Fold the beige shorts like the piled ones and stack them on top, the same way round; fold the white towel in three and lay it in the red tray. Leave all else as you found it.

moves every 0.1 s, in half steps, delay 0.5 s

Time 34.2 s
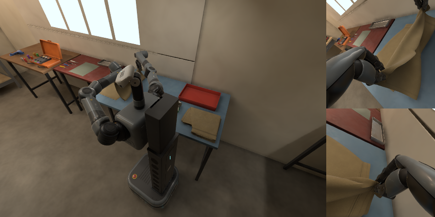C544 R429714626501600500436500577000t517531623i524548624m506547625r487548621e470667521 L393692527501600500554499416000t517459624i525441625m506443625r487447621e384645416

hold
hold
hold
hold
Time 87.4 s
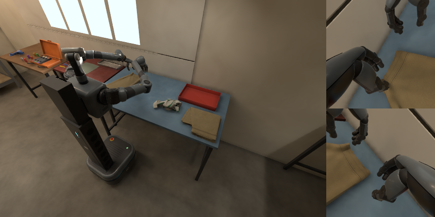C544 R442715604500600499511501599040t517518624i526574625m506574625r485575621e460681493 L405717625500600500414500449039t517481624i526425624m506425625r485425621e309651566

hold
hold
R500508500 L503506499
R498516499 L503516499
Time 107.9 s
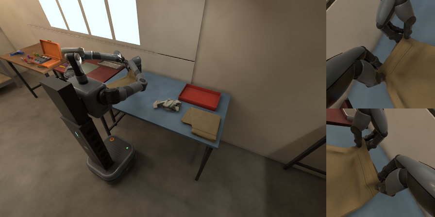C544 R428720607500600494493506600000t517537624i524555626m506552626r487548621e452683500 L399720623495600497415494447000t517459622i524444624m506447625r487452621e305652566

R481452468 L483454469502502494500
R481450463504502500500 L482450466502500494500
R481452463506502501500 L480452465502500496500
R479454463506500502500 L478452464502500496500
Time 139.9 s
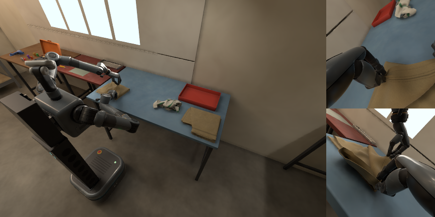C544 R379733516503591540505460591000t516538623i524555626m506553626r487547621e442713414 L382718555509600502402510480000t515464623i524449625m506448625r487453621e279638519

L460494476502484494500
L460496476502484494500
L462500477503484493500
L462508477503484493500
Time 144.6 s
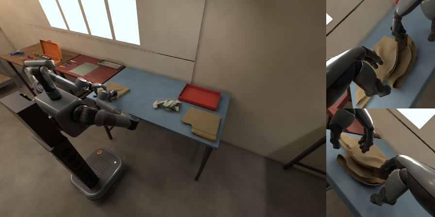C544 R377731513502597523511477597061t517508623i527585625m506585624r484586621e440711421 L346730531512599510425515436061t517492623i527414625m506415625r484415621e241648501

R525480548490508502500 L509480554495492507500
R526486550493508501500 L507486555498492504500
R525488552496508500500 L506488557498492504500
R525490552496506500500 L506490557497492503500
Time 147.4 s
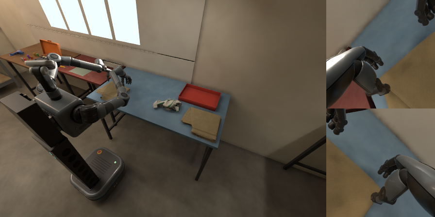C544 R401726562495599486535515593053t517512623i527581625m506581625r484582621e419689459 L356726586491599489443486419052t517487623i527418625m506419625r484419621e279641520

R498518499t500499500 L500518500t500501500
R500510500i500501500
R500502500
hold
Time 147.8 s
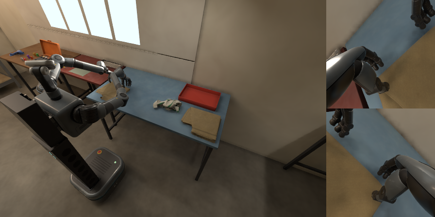C544 R400733563494599485533516593044t517518623i526578625m506579625r485578621e417691460 L358733587490599488440484421044t517482623i526422625m506421625r485422621e283644522

hold
L500500500
hold
R500500500 L501502498
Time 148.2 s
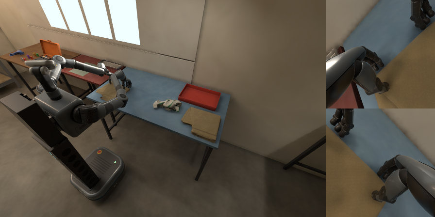C544 R400738563495599485533516593044t517516623i526577625m506578625r485578621e416692459 L358737587491599488440485422045t517483623i526423625m506422625r485422621e284646522

R500504500 L499504497
R501506498 L498506499
R499508497 L498508499
R499508497 L500508500
R499508497 L501508498
R500506500 L499506497
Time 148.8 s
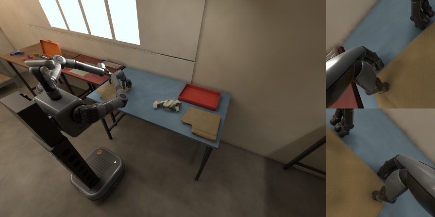C544 R400738563495599486533515593045t517516623i526577625m506578625r485578621e416692459 L358737587491599488440485422045t517484623i526423625m506422625r485422621e284646522

R500508500 L499508497
L498510499
R501508498
R501510498 L498510499t500501501
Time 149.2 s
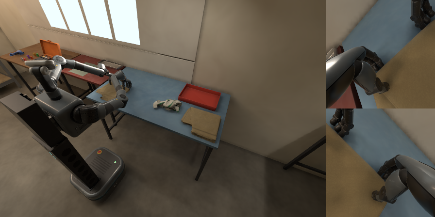C544 R400739563495599486533515593045t517516623i526577625m506578625r485578621e416693459 L357739587491599488440485421045t517484623i526423625m506422625r485422621e284647522

hold
hold
Rt500499501
Li500499501
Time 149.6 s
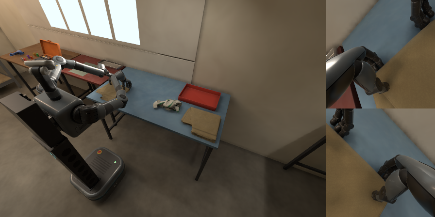C544 R400740563495599486533515593045t517516623i526577625m506578625r485578621e416693459 L357739587491599489440486421044t517483623i526423624m506423625r485422621e284647523

hold
L498512499
R500510500 Lt500501499i500498500
Rt500499500
Rt500506499i500495500m500495500r500495500 L496512498499500502500t500494500i499505500m500505500r500505500
R501510498500500500500 L496510498500500500500t500495500
R499510497m500495500r500495500 L496510498500500500500m500505500r500505500
R500508496t500504500i500495500m500495500r500495500 L495508496t500495500i499506500m500505500r500505500
R500508496t500504500i500495500m500495500r500494500 L495508496i499506500m500505500r500505500
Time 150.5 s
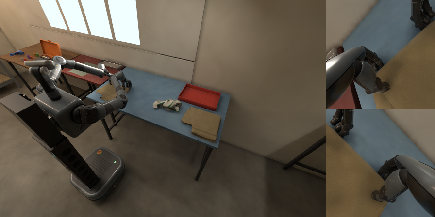C544 R400740563495599487533514593045t517516624i526577625m506578625r485578621e416694459 L358739587492599489440486421044t517484624i526424625m506423625r485422621e284648523

R500508496t500504500i500495500m500495500r500495500 L497508497t500495500i499506500m500505500r500505500
R500508496496500500500t500505500i500495500m500495500r500494500 L497508497498500504500t500495500i499507500m500505500r500505500
R500508496493500501500i500495500m500495500r500494500 L495508496496500505500t500494500i499507500m500505500r500505500
R500506496493500501500t501505500i499495500m500495500r501494500 L495508496494500504500t501494500i499507500m500505500r500505500
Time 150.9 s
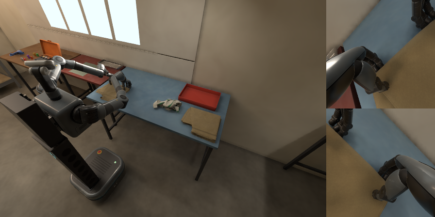C544 R400740563495599487533514593038t516520624i526574625m506573625r485573621e417694458 L357739586492599490440487421038t517481624i526427625m506427625r485427621e283647522

R500506496493500501500t501505500i499494500m500495500r501494500 L494508498494500504500t501494500i499508499m500505500r500506500
R500508496492500503500t500506500i499494500m500494500r501494500 L494508498493500506500t501493500i499509499m500506500r500506500
R500508496492500503500t500506500i499493500m500494500r501494500 L495508496493500506500t500493500i499509499m500506500r501506500
R501506494493500501500t500507499i499493499m500494499r501494499 L495508496496500505500t500497499i500503499m500506499r501506500
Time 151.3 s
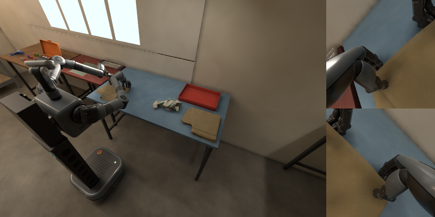C544 R399740562495599486533515593029t516523624i526569625m506568625r486567621e417694458 L357739586491599489440486421028t516477624i525433625m506433625r486433621e283647522

R501506494493500501500t500508499i499492499m500493499r501494499 L493508497496500505500m500506499r501506500
R500506496493500501500t500503499i499492499m500493499r501494499 L493508497493500506500m500506500r501506500
R500506496493500501500r500495500 L493506497493500506500m500506499r501506499
R501506494492502503500i500499499m500494499r500495500 L495506496494500504500m500506500r501506499
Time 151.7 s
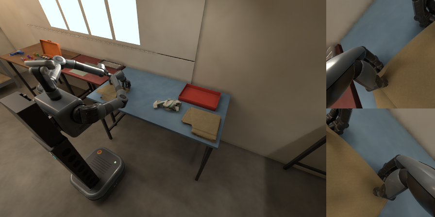C544 R399740561493598482532520593021t517526624i525565625m506563625r486560621e416693459 L356739585489598485440481422018t517474624i525439626m506439625r486440621e284647522

R501504494492500503500m500494500r500495500 L495506496496500505500m500507499
L495506496496500505500m500507499
R501504498498500499500m500494499 Lt501486497i500506498m500504497r500499500
R501506498t500514497i499494498m500496497r500500499 L496506498t502474492i499512495m500507495r500499500
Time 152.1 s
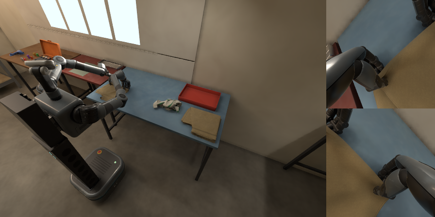C544 R398740560492597477532524592013t517528624i525559625m506557625r487554621e415692460 L356739584486597481441476423015t517474624i525441625m506444625r487446622e285648523

Rt502525492i499488496m500493495 L496506498t503466487i499517493m500509494
Rt503533487i499484493m500491494 L496506500r500501500
R503506499i499486494 L496508500
Rr500499500 Lm500511495
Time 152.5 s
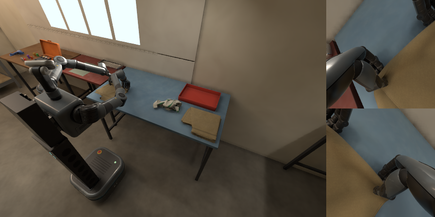C544 R398740559490596473531529591011t517527624i524558624m506552626r487549621e414691461 L355739583483596478442472424012t517474624i524442625m506448626r487452621e286648523

R504508500 Li499516493
Rt503529488i499486494r500498500 Lt504471488r500501500
Rm500489495 Lt504470488i499517493m500512494
hold
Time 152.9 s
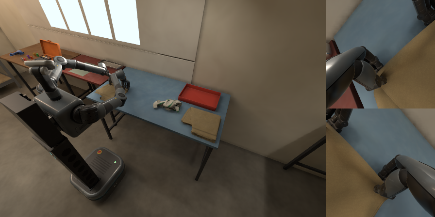C544 R398740559490596473531529590005t518532623i524554623m506552625r487549621e413691461 L355739583483596478442472424005t516468623i524445624m506448625r487451621e286648523

Rt503530488
R503508499 Lm500513494
R503502499i499485494 L496504500
R503492497 L496494498500500500500
R502478496503502499500 L495478496i499517493
R499460493503502497500t503530487i499484493m500488494 L492462492503500499500i499517493
R498450488503502497500 L492452492t504470488
R497448488505500498500 L491448490503500497500
R497450488505500498500 L491448490506500496500i499517493m500513494e471468485
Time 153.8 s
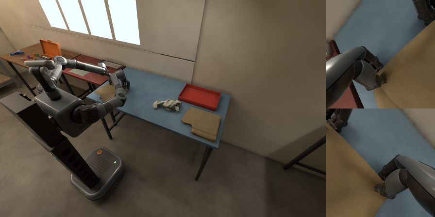C544 R398740559490596473531529590004t518533623i524554624m506552625r487549621e414691461 L355739583483596478442472424005t517468623i524445624m506448626r487452621e286648523

R497450488505500498500 L490450489506500496500t504469487
R496450485508500497500 L488452486506500496500
R495452482508500497500 L489452484506500496500t504468487i499517492
R493452482505500498500 L489450484506500496500m500513493
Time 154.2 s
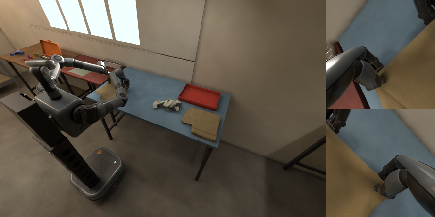C544 R397732558491596475533527591004t518533623i524554624m506552625r487549621e417690460 L354732581484596479442473423004t516467623i524446624m506448626r487452621e282644521

R495452482505500498500 L489450484503500497500
R495450482505500498500 L487452484503500497500i499518492
R493450482505500498500 L487452484506500496500e470480478
R493450482505502498500e515484496 L487452484506500496500
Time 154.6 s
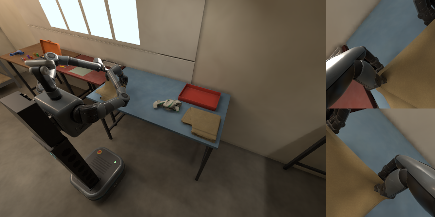C544 R396722555493598480533521592004t518533623i524554624m506552625r487549621e420689458 L352722579487598483441479422004t516468624i524447625m506448626r487452621e275638518

R493452482507502499500m500488494 L487450484506500496500
R493452482508500497500 L487450484506500496500t504467486
R492450479506500496500 L486452481506500496500
R492450479508500497500 L486452481506500496500
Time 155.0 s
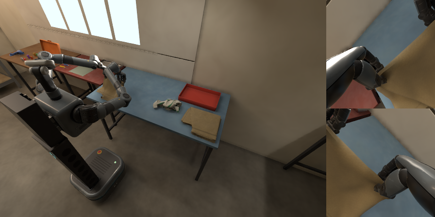C544 R394711551495599485533516593004t518533623i524554624m506552625r487549621e423688457 L351711575490599487440483422004t516468624i524447625m506448626r487452621e268635514

R492452479508500497500 L486452481506500496500
R492452479507500499500 L486450481506500496500
R493450480507500499500 L486450481506500496500
R493450480508500497500 L487450484507500494500
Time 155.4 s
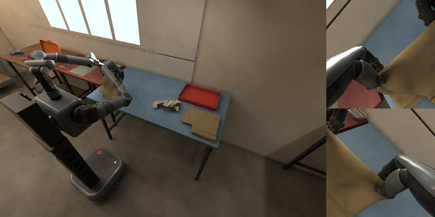C544 R392701548496599490534511594004t518533623i524554624m506552626r487549621e426686456 L349701571494599492439489421004t516467624i524446625m506448626r487452621e261632510

R493450480506500496500 L487452484506500496500
R493450482506500496500 L489450484506500496500
R495450482505500498500 L489450484506500496500
R495450482507500499500 L488448486506500496500
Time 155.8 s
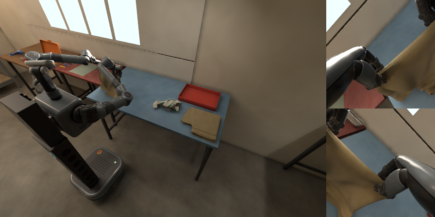C544 R389691544498600496534504594004t518533623i524554624m506552626r487549621e427684456 L346691567497600496439495421004t516467624i524446625m506448626r487452621e254632505

R494448484508500497500e508466501 L488448486506498496500
R496454485505502498500e512462498 L490454487505498498500
R498462488505502498500e513468495 L491462490503500497500
R499476493e508478497 L493478495
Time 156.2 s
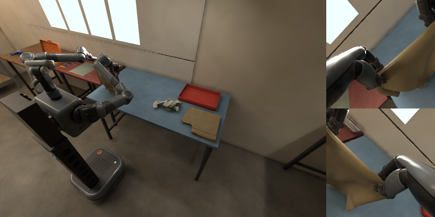C544 R387681540501600501533499594004t518533623i524554624m506552626r487549621e428680457 L344681564501600501439502421004t516467624i524446625m506448626r487452621e248632501

Re506490496
R503496499 L497496501502500501500
hold
L497496501
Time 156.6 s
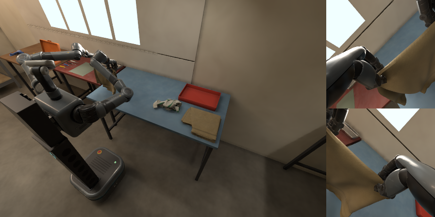C544 R386670537502600506534493594004t518533623i524554624m506552626r487549621e429674457 L343670561504600506440507421004t516467624i524446625m506448626r487452621e245632498

hold
hold
hold
hold
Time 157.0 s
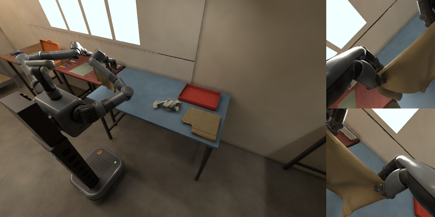C544 R385668536503600508534492594004t518533623i524554624m506552626r487549621e430671457 L342668560505600506439508421004t516467624i524446625m506448626r487452621e244633497

hold
hold
hold
R502492501 L497490501
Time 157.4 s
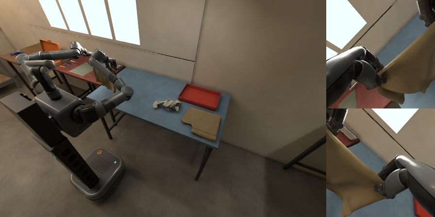C544 R385668536503600508534492594004t518533623i524554624m506552626r487549621e430671457 L342668560505600506439508421004t516467624i524446625m506448626r487452621e244632497

R500486500e506482496 L500484500
R501488498 L500486500e502490496
hold
hold
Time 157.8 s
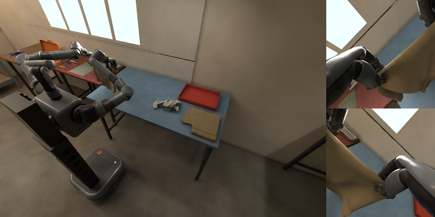C544 R385668536503600508534492594004t518533623i524554624m506552626r487549621e430671457 L342668560505600506439508421004t516467624i524446625m506448626r487452621e244632497

hold
hold
B500500498
B500500492
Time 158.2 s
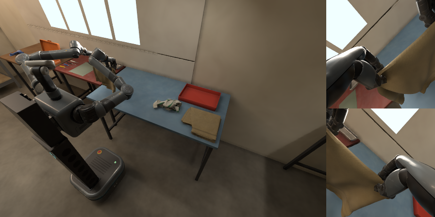C544 R385666536503600507534492594004t518533623i524554624m506552626r487549621e431669456 L343666560505600506439508421004t516467624i524446625m506448626r487452621e244632497

B500500484
B500500476
L503498499 B500500470
B500500464
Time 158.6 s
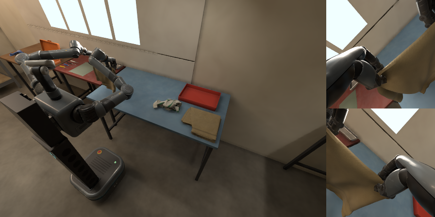C544 R385666536503600507534492594004t518533623i524554624m506552626r487549621e431669456 L343666560505600507439508421004t516467624i524446625m506448626r487452621e245631496

R503496497 B500500458
B500500452
B500500446
B500500441
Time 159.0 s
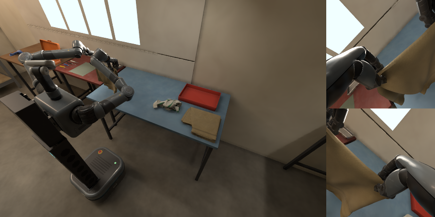C544 R392666533504600507539492592004t518533623i524554624m506552626r487549621e433669452 L351666559505600506435508424004t516467624i524446625m506448626r487452621e248631500

R503498497 L503498499 B500500436
B500500431
B500500427
B500500424
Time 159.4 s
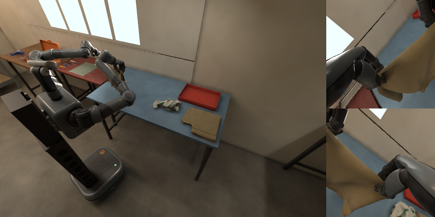C544 R409666523504600507551492586004t517533623i524554624m506552626r487549621e438669438 L371666554506600506426508434003t516467624i524446625m506448626r487452621e261631509

B500500422
B500500420
B500500418
B500500416
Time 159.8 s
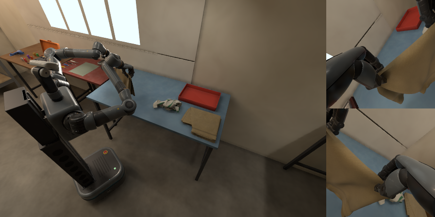C544 R431666505506600506567492574004t517533623i524554624m506552626r487549621e442669417 L400666543507600504414508450003t517467624i524446625m506448626r487452621e282631520

B500500416
B500500416
R499498497 B500500417
Rt504530488 B500500418
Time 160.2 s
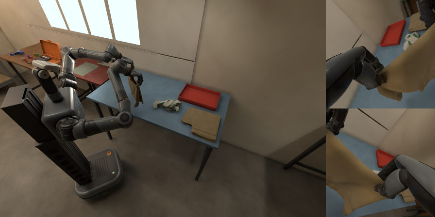C544 R451666477507600504583492556004t517533623i524554624m506552626r487549622e441669390 L431666522508600503404508472003t517467624i524446625m506448626r487452621e310631528

B500500422
Ri499483493 B500500424
Rm500487493 B500500427
Rt504531487 B500500431
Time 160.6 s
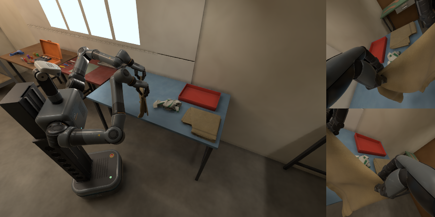C544 R466666444508600502594492533004t516533623i524554624m506552626r487549622e434669361 L457666492508600501400508497003t517467624i524446625m506448626r487452621e342631528

Ri499482492m500486493 B500500436
B500500441
R499498502 B500500446
L498500504 B500500452
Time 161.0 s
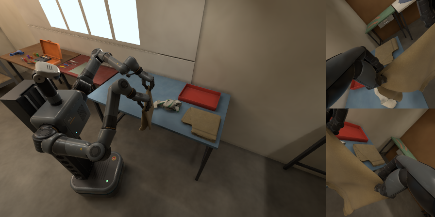C544 R471666410508600501599492510004t516533623i524554625m506553626r487549622e420669337 L474666459508600499402508521003t517467624i524446625m506448626r487452621e371631521

B500500458
L498498504 B500500464
B500500471
B500500478
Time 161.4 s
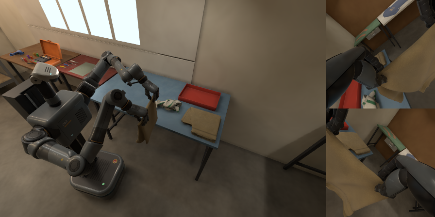C544 R469666382508600499599492491004t516533623i524554625m506552626r487550622e404669320 L481666430507600497408508539003t518467624i524446625m506448626r487452621e393631510

R499498502 B500500485
R498498504 L499500506 B500500491
B501500497
B504500500
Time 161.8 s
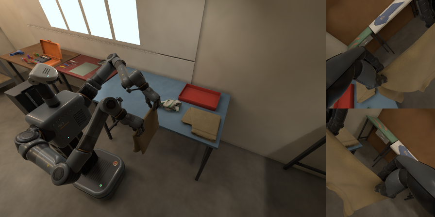C544 R465666365508600498597492478004t515533623i524554625m506552626r487550622e392669311 L483666411507600496414508550003t518467624i524446625m506448626r487452621e406631501

B508500501
B513500501
B518500501
B523500500
